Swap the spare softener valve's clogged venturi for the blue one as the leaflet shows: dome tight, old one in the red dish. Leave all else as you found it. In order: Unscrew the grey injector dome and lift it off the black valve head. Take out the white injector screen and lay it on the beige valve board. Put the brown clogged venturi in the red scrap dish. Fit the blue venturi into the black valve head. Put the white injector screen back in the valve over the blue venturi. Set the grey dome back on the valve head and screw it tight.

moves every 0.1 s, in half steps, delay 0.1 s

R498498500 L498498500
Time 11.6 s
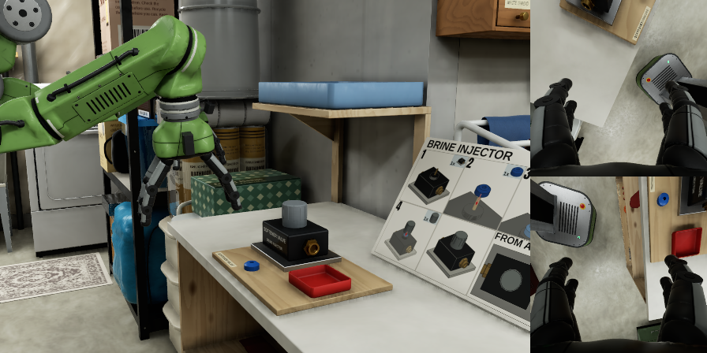C511 R468550451503599517594491532126t518426647i518574647m482574647r482426647e396517426 L456551557515597482434496425126t518574647i518426647m482426647r482574647e386517530

B502499505
B506497518
B512494535
B517492551
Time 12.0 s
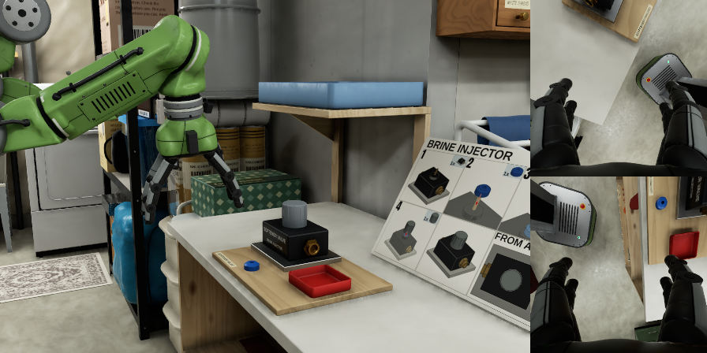C511 R470550454503599517593491535126t518426647i518574647m482574647r482426647e398517426 L454550560515597482436496423126t518574647i518426647m482426647r482574647e386517530

B521491563
B524490569
B524489569
R498500500 B522490564
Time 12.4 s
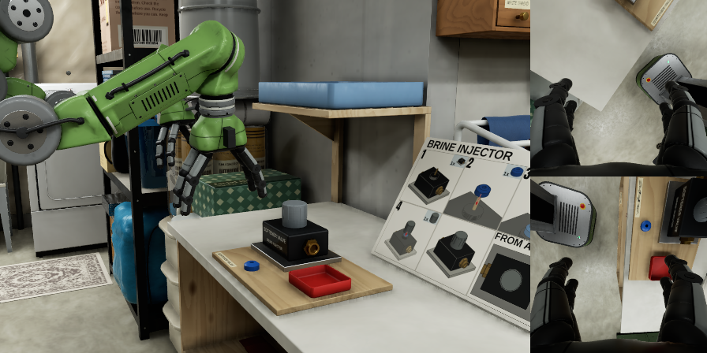C511 R481550471500599517585491551126t518426647i518574647m482574647r482426647e413517431 L446550573518597485451496413126t518574647i518426647m482426647r482574647e384517532

B518492554
L494498497 B513494540
B507497522
hold
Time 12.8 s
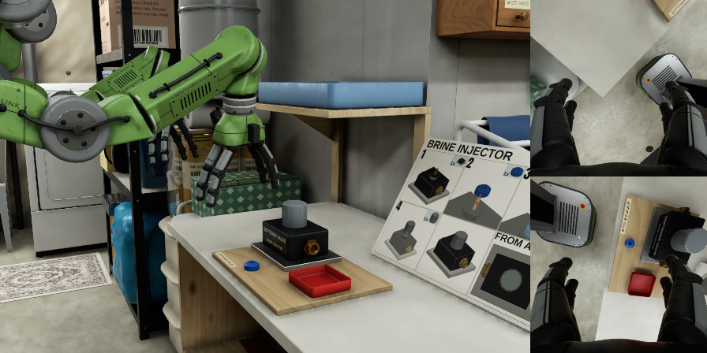C511 R486551486497599517578492562126t518426647i518574647m482574647r482426647e426517438 L439551582520597488463496407126t518574647i518426647m482426647r482574647e382517532

hold
hold
hold
R502500498
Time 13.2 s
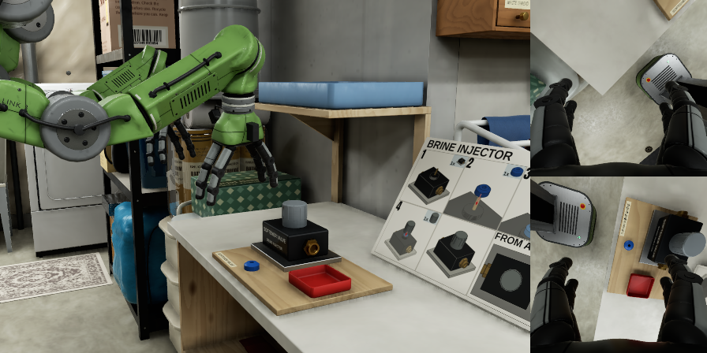C511 R486550487497599517577491563126t518426647i518574647m482574647r482426647e427517439 L437550583520597488464496407126t518574647i518426647m482426647r482574647e381517533

hold
hold
hold
L500498498502502498500t500499500i500501500m500501500r500499500
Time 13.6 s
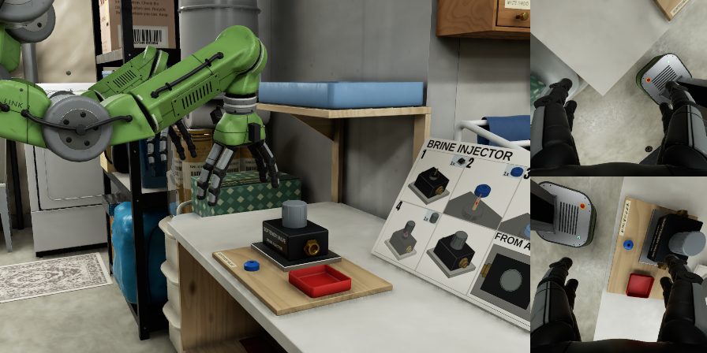C511 R486551487497599517577492563126t518426647i518574647m482574647r482426647e427517439 L438551583520597488464496407126t518574647i518426647m482426647r482574647e382517533

R500500500503500494500t500506500i500494500m500494500r500506500 L514500495514506495500t500494500i500506500m500506500r500494500
R504500504503500488500t500512500i500489500m500489500r500511500 L531500493527514492500t500488500i500512500m500512500r500488500
R503500506503500484500i500489500m500489500r500511500 L541502489535518491500t500488500i500512500m500512500r500488500
R503498506503500484500t500509499i500489499m500489499r500511499 L545502488535522491500t500491500i500511500m500511500r500489500
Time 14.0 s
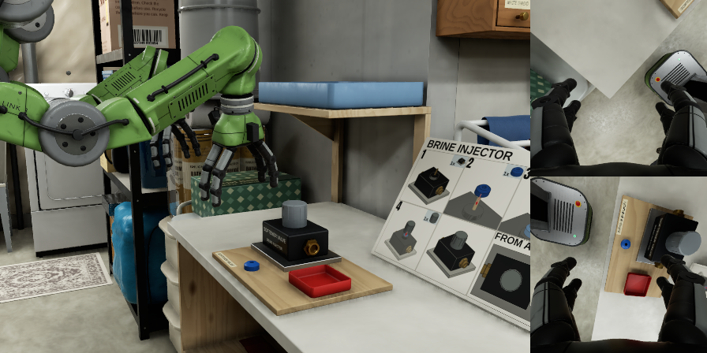C511 R487551488502598518577487563115t518435647i518566647m482566647r482434647e426518438 L442551582523597499458509410114t518565647i518435647m482435647r482565647e381521531

R505500506503500484500t500506500i500489500m500489500r500511500 L547502486531526491500t500494500i500511500m500511500r500489500
R505500508505502484500t500505500i500489500m500489500r500511500 L548502484529528492500t500495500i500511500m500511500r500489500
R507500511505502486500t500506500i500488500m500488500r500512500 L548504482527530494500t500495500i500511500m500511500r500489500
R507500511503500486500t500507500i500489500m500489500r500511500 L548504480524532496500t500494500i500511500m500511500r500489500
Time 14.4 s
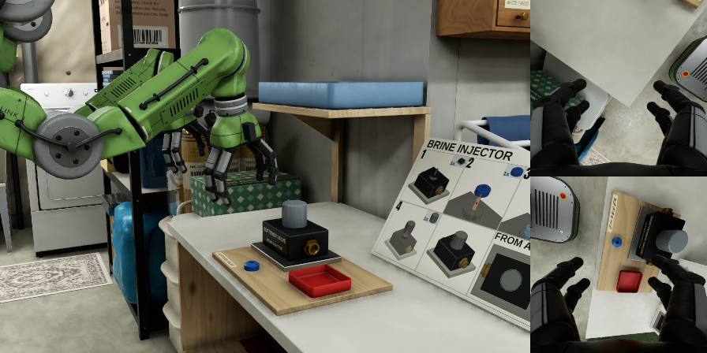C511 R489551489512597520575478562096t518442647i518554647m482554647r482446647e424523437 L451552580529595513445528421095t518557647i518446647m482446647r482554647e381527527

R507500511503500488500t500508500i500489500m500489500r500511500 L544504476520534498500t500492500i500511500m500511500r500489500
R507500511503500488500t500508500i500495500m500495500r500505500 L540504473518534502500t500492500i500504500m500504500r500496500
R509498513503500488500t500508500i500495500m500495500r500505500 L537504471516536503500t500491500i500505500m500505500r500495500
R509498513503500490500t500509500i500497500m500497500r500503500 L535504469514538503500t500491500
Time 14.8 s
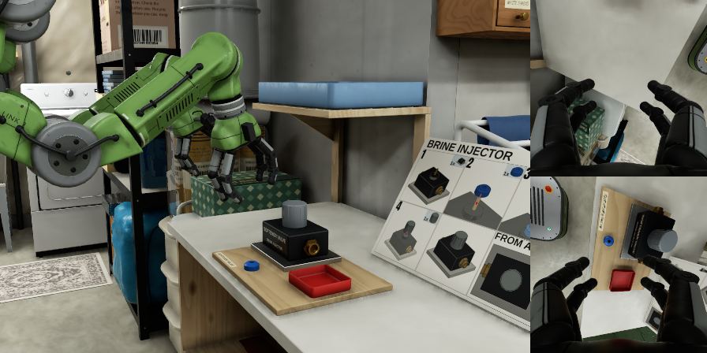C511 R491551492522595522573469561074t518452647i518542647m482542647r482458647e423526437 L462553575534592521427539444074t518548647i518458647m482458647r482542647e382530526

R511500513503500490500t500499500i500495500m500495500r500505500 L531504467510540503500t500501500i500505500m500505500r500495500
R511500513503500492500t500510499i500481497m500481497r500519497 L529504464508540505500t500491499i500519497m500519497r500481497e508494499
R511500515503498492500t500503500i500499500m500499500r500501500 L527504466508538505500t500497500i500501500m500501500r500499500e510492499
R511500515503500494500t500510499i500492499m500492499r500508499 L525504466508538505500t500489498i500510498m500510498r500490498e512492499
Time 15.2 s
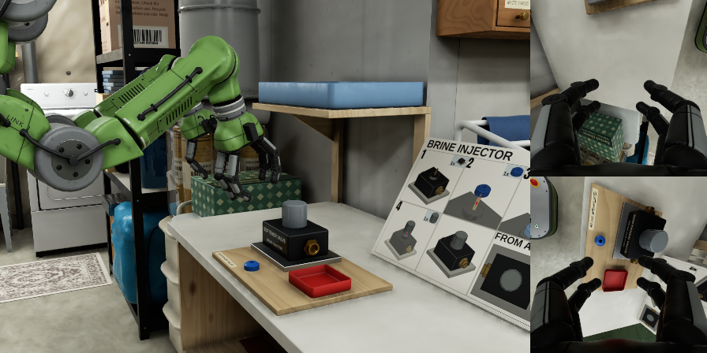C511 R494551495527593524571464561056t518460646i518532646m482532646r482468646e423528438 L468554568536592518413540470056t518540647i518468646m482468646r482532646e383529526

R511500515503500494500t500499500i500509501m500509501r500491501 L525504468510540505500t500501500i500491501m500491501r500509501e512494501
R513498515503500494500 L525502470510540505500e514494501
R513500515502498496500 L524502472510538505500t500504501e516494501
R513500515 L522502474510538505500e516496501
